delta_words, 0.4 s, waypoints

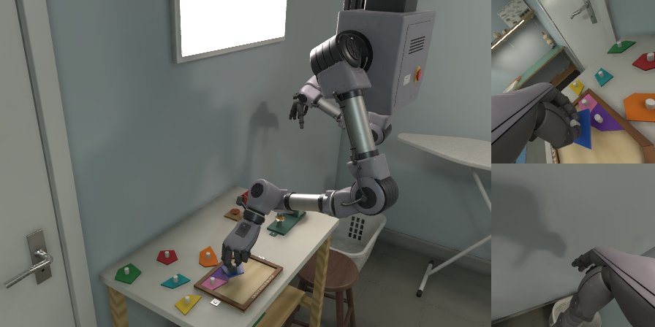R 247 592 1810, -5 100 3, -24 -4 97, 96, tips 15 -12 123, 26 105 124, 5 106 125, -16 106 122, -40 102 103. L -14 761 992, -1 100 -1, 65 2 76, 6, tips 15 -38 123, 22 -60 124, 5 -58 124, -12 -43 56, -28 -40 51. Base. Camera 1671, 1 41 91, 100 -2 0

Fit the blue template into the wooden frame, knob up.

R right 0 L right 16 down 2 near 54 tipnear 1 ccw 17 close 6t500494498i500503499m500505498r500501501l500500500 B499499501
